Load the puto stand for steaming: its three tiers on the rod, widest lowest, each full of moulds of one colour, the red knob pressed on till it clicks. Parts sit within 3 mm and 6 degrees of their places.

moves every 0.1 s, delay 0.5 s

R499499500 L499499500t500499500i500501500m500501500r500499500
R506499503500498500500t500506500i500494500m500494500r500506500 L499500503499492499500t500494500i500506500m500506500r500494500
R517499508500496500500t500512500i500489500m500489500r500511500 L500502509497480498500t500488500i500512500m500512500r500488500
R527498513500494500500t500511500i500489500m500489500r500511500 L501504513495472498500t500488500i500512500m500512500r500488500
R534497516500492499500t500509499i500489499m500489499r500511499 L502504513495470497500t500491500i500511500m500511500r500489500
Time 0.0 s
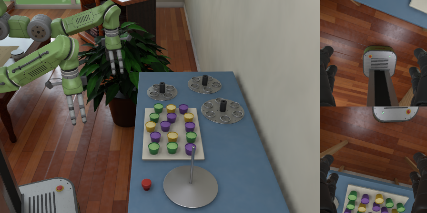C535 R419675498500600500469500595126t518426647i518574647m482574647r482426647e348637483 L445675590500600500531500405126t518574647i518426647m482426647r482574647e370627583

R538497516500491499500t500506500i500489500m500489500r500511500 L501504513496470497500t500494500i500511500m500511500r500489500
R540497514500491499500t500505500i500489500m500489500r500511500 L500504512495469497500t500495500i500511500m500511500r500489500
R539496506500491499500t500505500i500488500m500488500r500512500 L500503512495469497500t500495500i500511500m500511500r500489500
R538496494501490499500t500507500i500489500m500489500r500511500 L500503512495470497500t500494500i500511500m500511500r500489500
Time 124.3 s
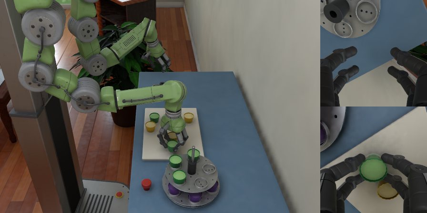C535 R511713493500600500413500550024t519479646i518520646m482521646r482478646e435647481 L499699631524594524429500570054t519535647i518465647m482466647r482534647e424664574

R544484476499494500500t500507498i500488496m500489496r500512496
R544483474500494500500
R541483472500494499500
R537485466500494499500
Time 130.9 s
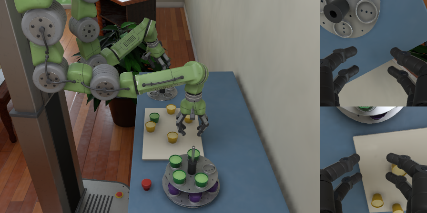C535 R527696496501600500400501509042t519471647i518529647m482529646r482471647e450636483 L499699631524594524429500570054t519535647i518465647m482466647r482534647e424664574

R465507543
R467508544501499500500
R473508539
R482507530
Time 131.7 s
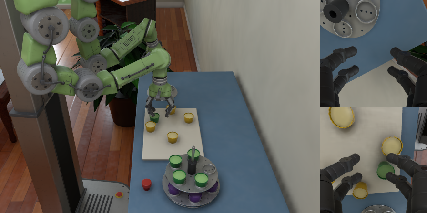C535 R495703536501600499400501507042t519471647i518529647m482529646r482471647e433643492 L499699631524594524429500570054t519535647i518465647m482466647r482534647e424664574

hold
hold
R499506500
R500514500
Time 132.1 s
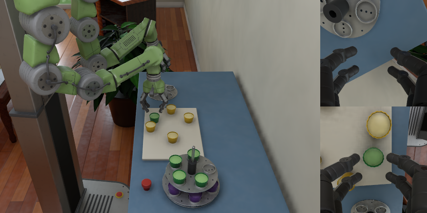C535 R492705543500600500400500507042t519471647i518529647m482529646r482471647e433643493 L499699631524594524429500570054t519535647i518465647m482466647r482534647e424664574

R499519499
R499519498
R499517499
R499514499
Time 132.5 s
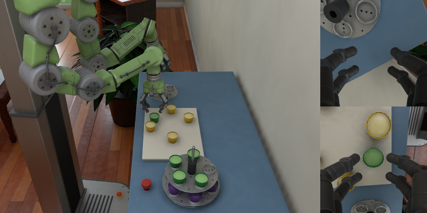C535 R492705543500600500400500507042t519471647i518529647m482529646r482471647e433643493 L499699631524594524429500570054t519535647i518465647m482466647r482534647e424664574

R499508499
hold
hold
hold
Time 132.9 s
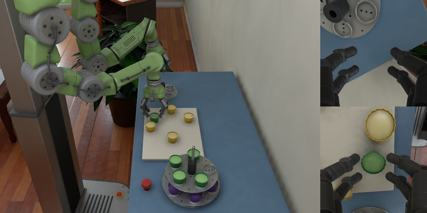C535 R492713543500600500400500507042t519471647i518529647m482529646r482471647e433646493 L499699631524594524429500570054t519535647i518465647m482466647r482534647e424664574

Rt499505500i500495500m500496500r500505500
hold
Rt500505500i500495500m500496500r500505500
Rt500505500i500495500m500496500r500505500
Rt500505500i500495500m500496500r500505500
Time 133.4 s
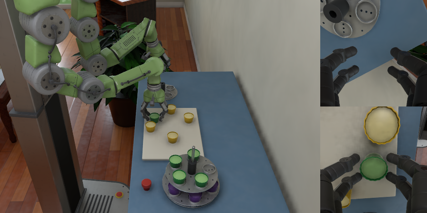C535 R492716543500600500400500507042t519471647i518529647m482529646r482471647e433647493 L499699631524594524429500570054t519535647i518465647m482466647r482534647e424664574

Rt500505500i500495500m500496500r500505500
Rt500500499i500499500m500496501r500501500
Rt500503499i500494498m500496499r500504499
Rt500507497i500489496m500491497r500509496
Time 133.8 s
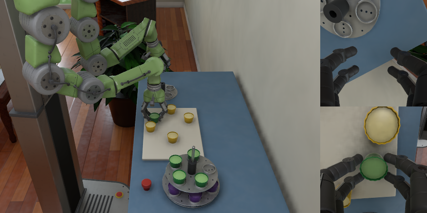C535 R492716543500600500400500507032t518476647i518524647m482525646r482476647e433647493 L499699631524594524429500570054t519535647i518465647m482466647r482534647e424664574

Rt500509497i500487496m500490496r500512496
R499494499t500507498i500491497m500493497r500510497
R499483499500499500500m500493498r500509498
R501473496500495500500
R506465489500490500500i500490497m500492498e501484497 Le500501500
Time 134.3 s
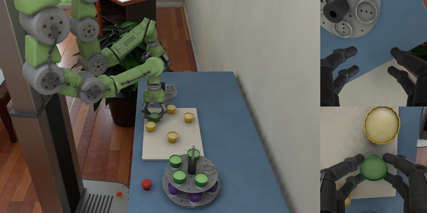C535 R492716543500600500400500507029t518478647i518522647m482523647r482478647e433647493 L499699631524594524429500570054t519535647i518465647m482466647r482534647e424664574

R514468478500486500500
R523480466500484500500t500508498i500488497m500490497r500510497
R528489460500484501500i500487496m500489496r500512496
R531491458500485500500t500509497m500488496
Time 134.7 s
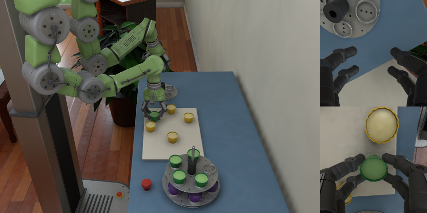C535 R492711543500600500400500505026t519479646i518521646m482522646r482480646e433645493 L499699631524594524429500570054t519535647i518465647m482466647r482534647e424664574

R531491457499485500500
R530491457499484499500i500487496
R529491458499484499500r500512496
R529491458499484499500
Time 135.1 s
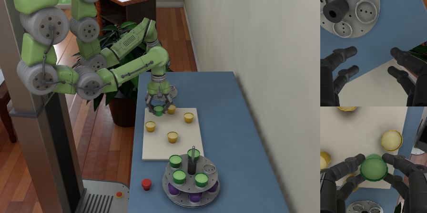C535 R500700532500600501401500484026t519480646i518521646m482522646r482480646e436640490 L499699631524594524429500570054t519535647i518465647m482466647r482534647e424665574

R530491458500484500500
R530491457500484500500
R530491458499484499500
R530491458499484499500
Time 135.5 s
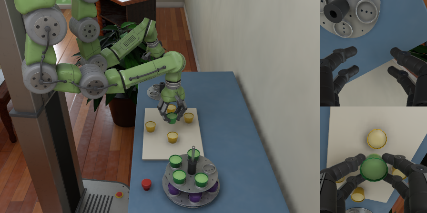C535 R513697516500600501407500464025t519480646i518521646m482522646r482480646e441637487 L499699631524594524429500570054t519535647i518465647m482466647r482534647e424665574

R530490458500485499500
R529490458500485499500
R525492455499484499500
R517493452499484499500
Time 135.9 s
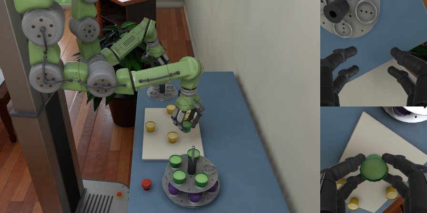C535 R526694497499600501418500443025t519480646i518521646m482522646r482480646e450632484 L499699631524594524429500570054t519535647i518465647m482466647r482534647e424665574

R506495451500485499500
R494498452500485499500
R489503461499488499500
R491510477499493500500e497507491
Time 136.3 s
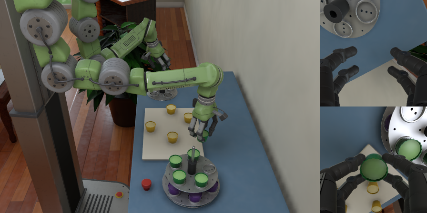C535 R541690476499600501436500423025t519480646i518521646m482522646r482480646e465625476 L499699631524594524429500570054t519535647i518465647m482466647r482534647e424665574

R496511490t500507498i500489497m500491498r500510497e500508496 Le501499500
Rt500505498i500491497m500493498r500508497
hold
hold
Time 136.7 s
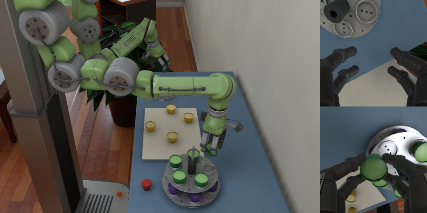C535 R544688458500600501453501412025t519480646i518521646m482522646r482480646e467622469 L499699631524594524429500570054t519535647i518465647m482466647r482534647e424665574

hold
R498506500
R499513500
R499515500
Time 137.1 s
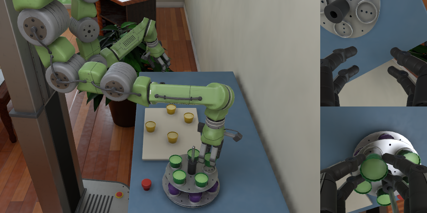C535 R542692451500600500458500409026t519480646i518521646m482522646r482480646e466625467 L499699631524594524429500570054t519535647i518465647m482466647r482534647e424664574

R499512500
R499511500
R499508500
R498504500
